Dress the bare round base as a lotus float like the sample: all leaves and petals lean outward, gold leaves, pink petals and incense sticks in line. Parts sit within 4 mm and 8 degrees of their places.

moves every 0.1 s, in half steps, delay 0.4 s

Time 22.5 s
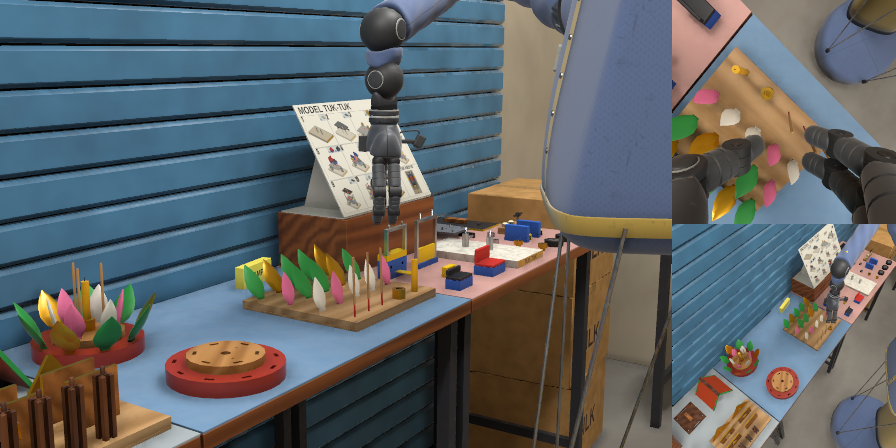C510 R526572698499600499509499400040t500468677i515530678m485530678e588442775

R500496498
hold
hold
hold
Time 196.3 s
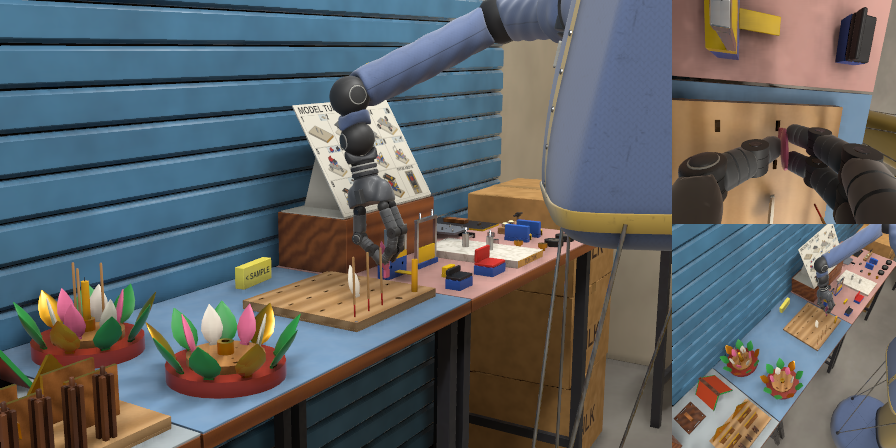C510 R526601733521597485582475448001t500487676i515511678m485511678e599472781

R451450387494442508500
R451450387494442508500e398464465
R451458385494440508500e387460453
R451468383496438506500e379466445
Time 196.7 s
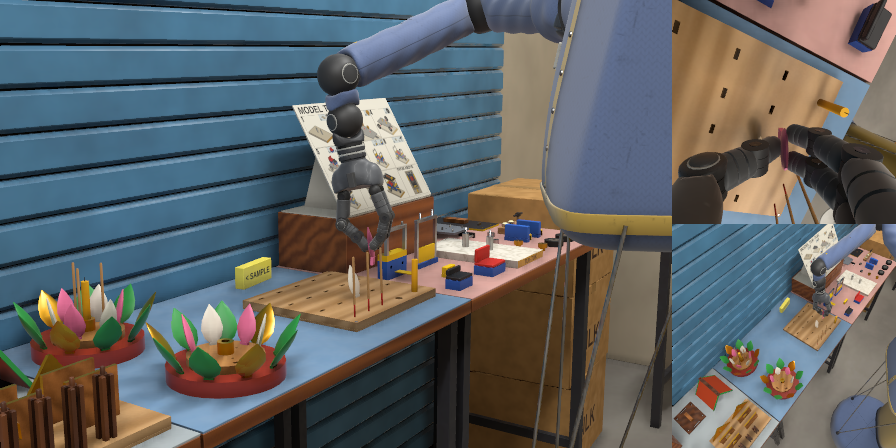C510 R517590713519598491596479483001t500487676i515511678m485511678e581465777

R449482381496438506500e373474432
R447492379496438506500e377480427
R447496379496436504500e379486419
R449496381496436504500e385488411
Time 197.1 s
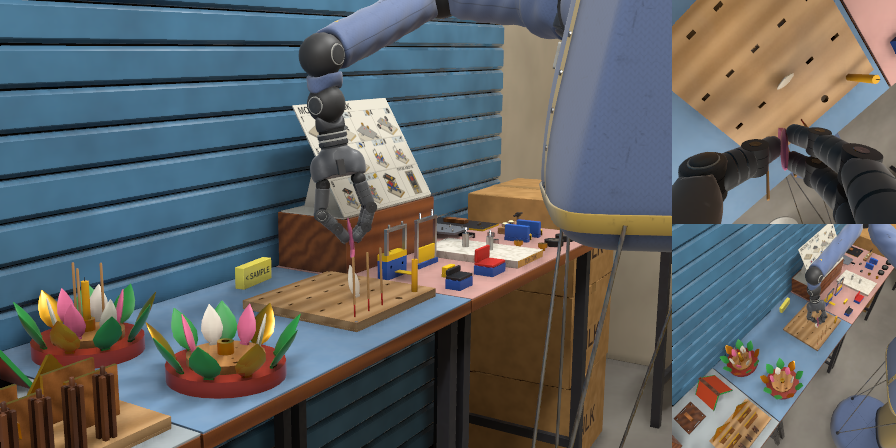C510 R507583692517598495596484521001t500487676i515511678m485511678e563459771

R449496381498438504500e387486399
R449496379498438502500e393490395
R449498379498436502500e401488387
R447500379498436500500
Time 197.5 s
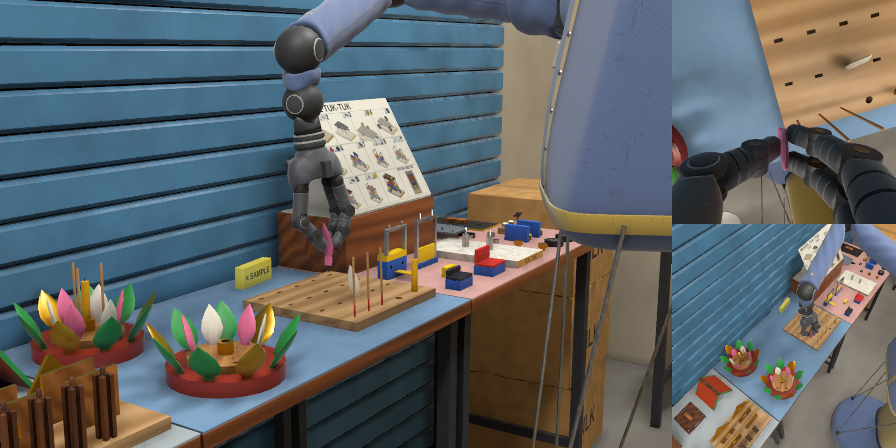C510 R495581667515599501576488564001t500487676i515511678m485511678e534453754

R447498379500436500500
R449498379500438500500
R449502379500438498500e430492367
R449510383500438498500e438496363
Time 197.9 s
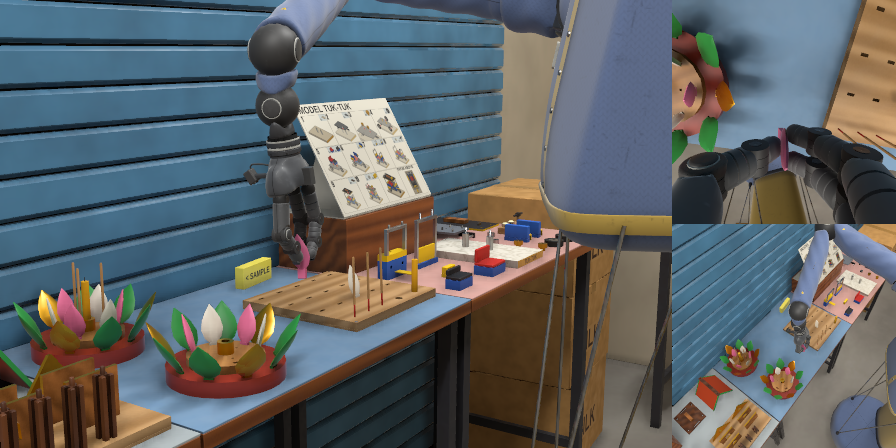C510 R481582639512599507533489594001t500487676i515511678m485511678e504449723

R451528387502440498500e444512363
R457548397502444498500e452530371
R463560414500454498500e465536394
R471560434500466498500e475538418
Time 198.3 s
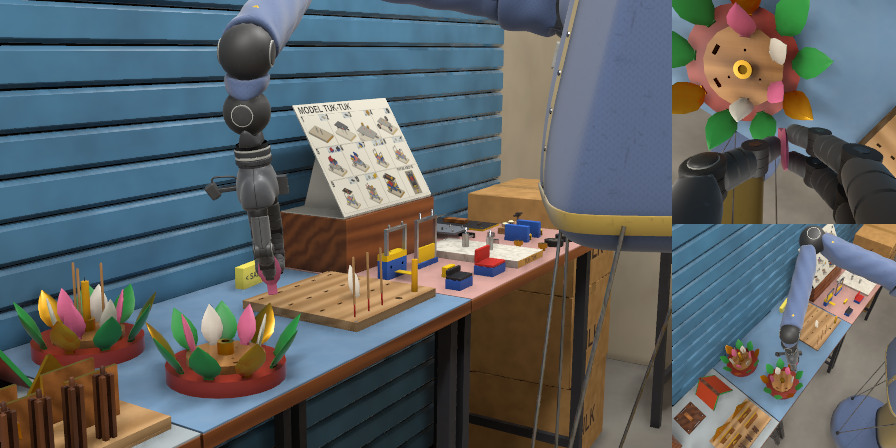C510 R471582617510599512493488599001t500487676i515511678m485511678e491448701

R484550462500480500500
R494538480500490502500
R500520494
R502506498
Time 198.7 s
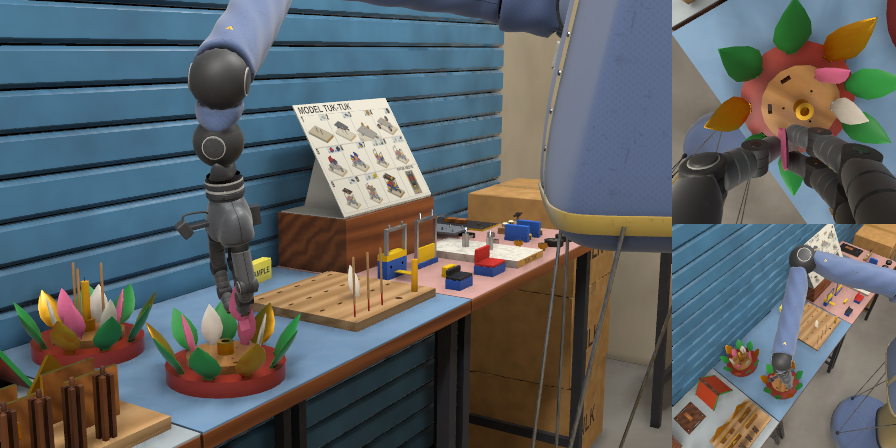C510 R461593596508598517457488589001t500487676i515511678m485511678e481451673

hold
R502498500500500500500
hold
hold
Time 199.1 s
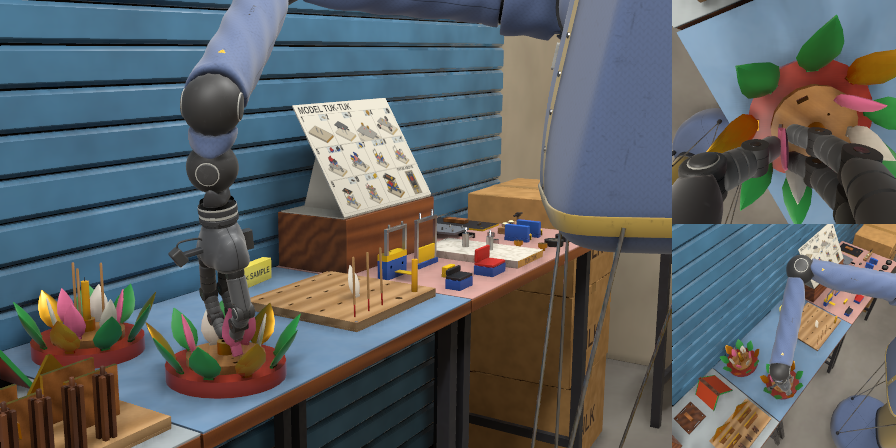C510 R459600593506598518450488586001t500487676i515511678m485511678e478457665

R502506498500500502500
R504512500498502504500
R504512500
R502508500500500502500
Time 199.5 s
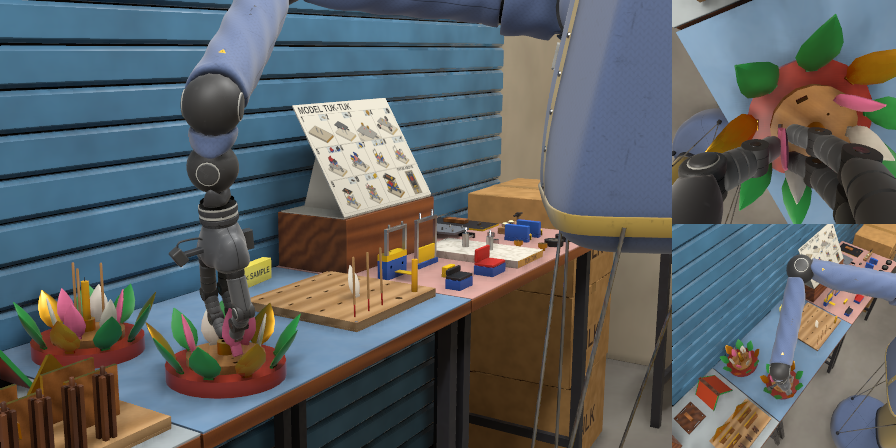C510 R459600593506598518450488586001t500487676i515511678m485511678e478457665

R498504498
R496502498500500502500
R504502496502500510500
R514504496506500520500i500489495
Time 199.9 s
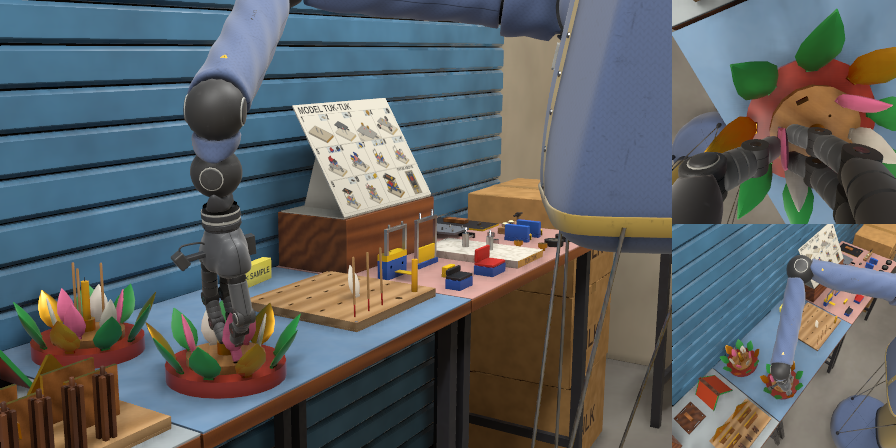C510 R459602593505598517451488586001t500487676i515511678m485511678e478459666

R518506492508500526500
R518506492506500526500
R512504496504500516500
hold
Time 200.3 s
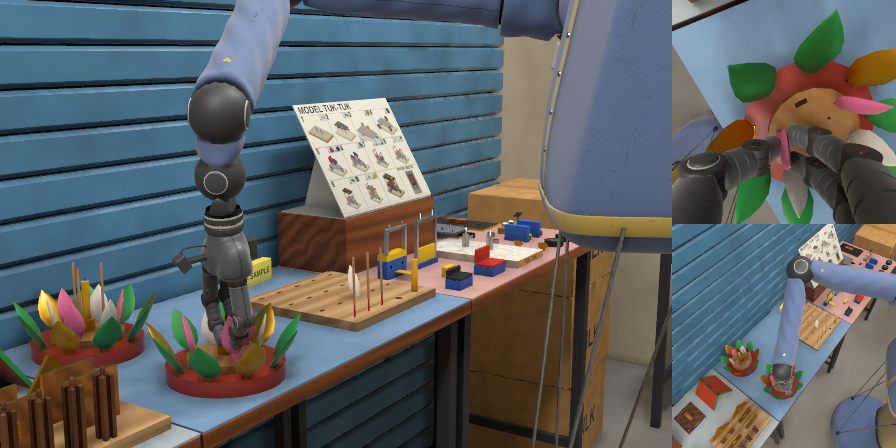C510 R459604593500598518451484586001t500487676i515511678m485511678e478459665

hold
R502498498
hold
hold
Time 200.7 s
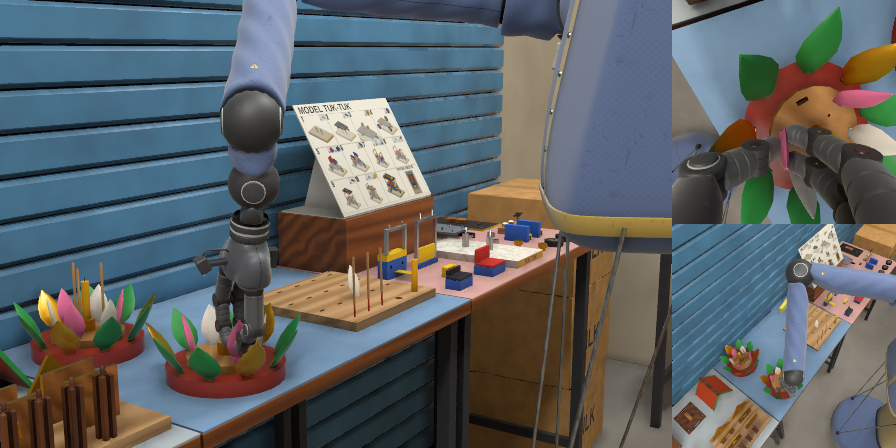C510 R462605592486597522455474585001t500487676i515511678m485511678e478458660

hold
R504498498
hold
R502498498
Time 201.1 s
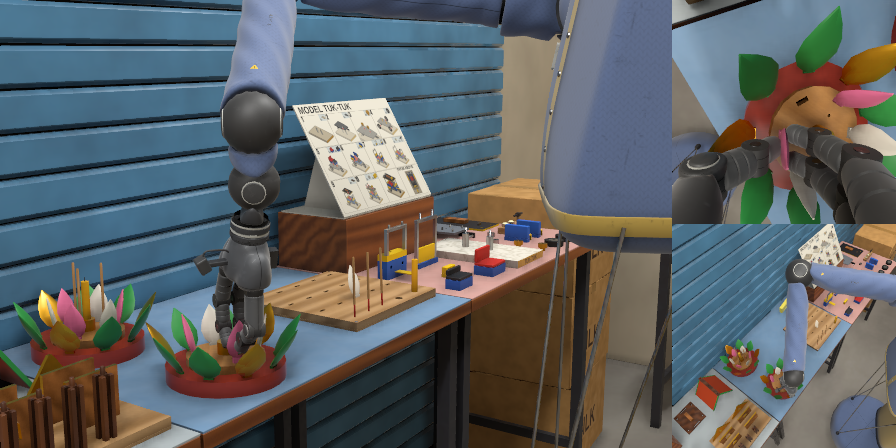C510 R462605593486597522455474585001t500487676i515511678m485511678e477458660

hold
hold
R502502498
R502504498t500509496i500492496m500493497
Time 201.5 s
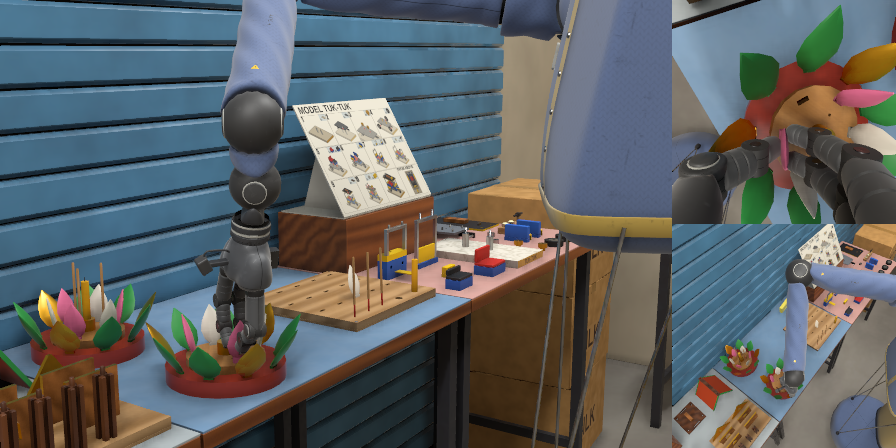C510 R462605592486596522455474585001t500487676i515511678m485511678e477458660

R502504498t500503499i500497499m500498499
R502504498t500499500i500501500m500501500
Rt500498500i500502500m500502500
Rt500497500i500503500m500503500
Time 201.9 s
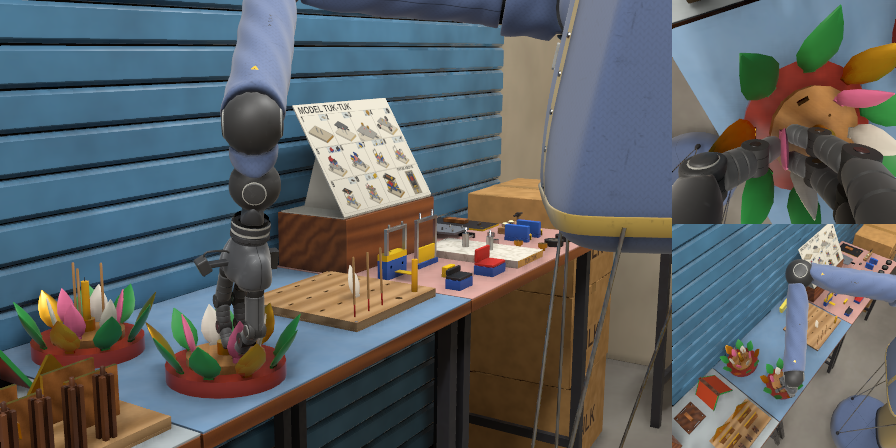C510 R462606593486597522455474585001t500487676i515511678m485511678e477459659

Rt500496500i500504500m500504500
Rt500493500i500507500m500506500
Rt500495500
Rm500504500
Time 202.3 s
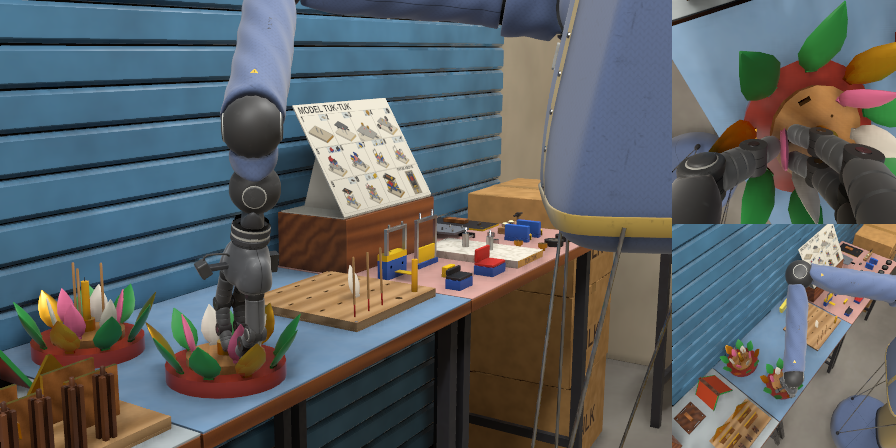C510 R462607593486597522455474585006t500485676i515513678m485513678e477460659

R502496496
R502490496
R504480494t500499501
R506468492498500500500
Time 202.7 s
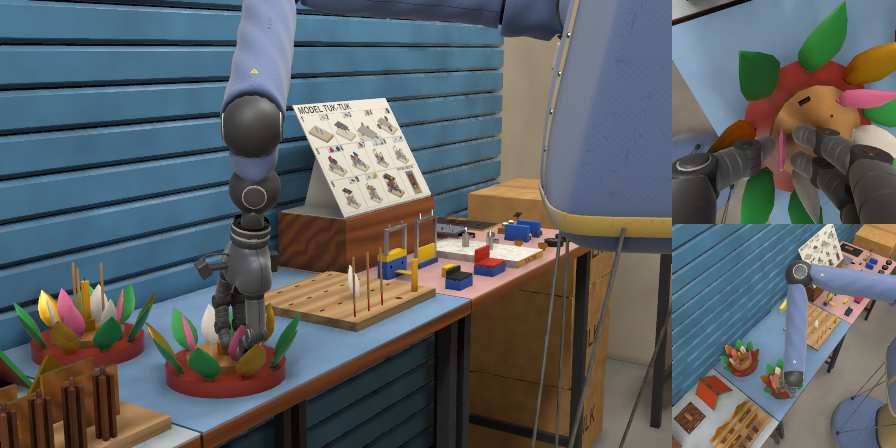C510 R462606593486597522455474585017t500479676i515519678m485519678e477460659

R506458492496500498500
R504454492496500498500
R506452494496502498500t500498500i500502500m500502500
R514452510494512498500
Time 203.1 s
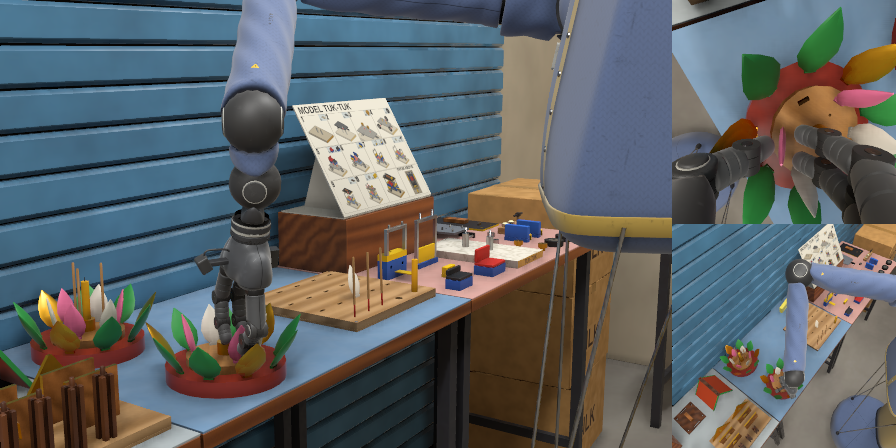C510 R462604592486597522454474585019t500478677i515520678m485520678e477458659

R518454536492526502500
R527470568488544502500e525472596
R535488594484558502500e536482626
R537494604482564502500
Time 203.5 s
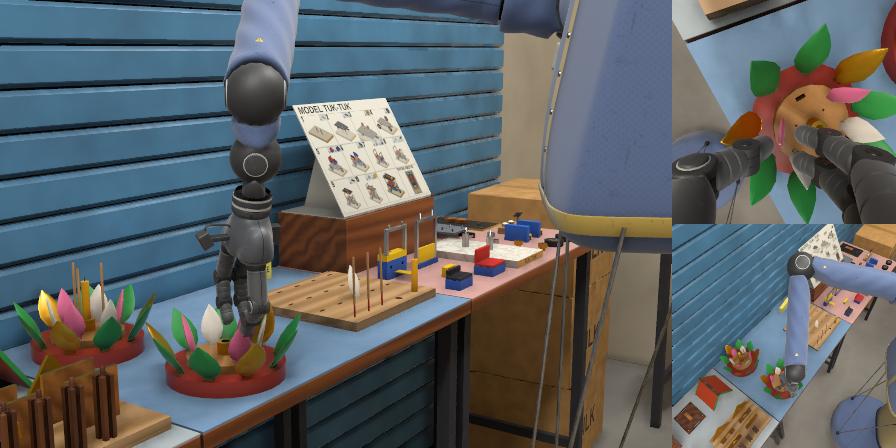C510 R463594591488597519456478587021t500477677i515521678m485521678e479452663

R537496604482566500500
R537496604484566498500
R537496602486564498500e572520643
R535496598486562496500e580520633
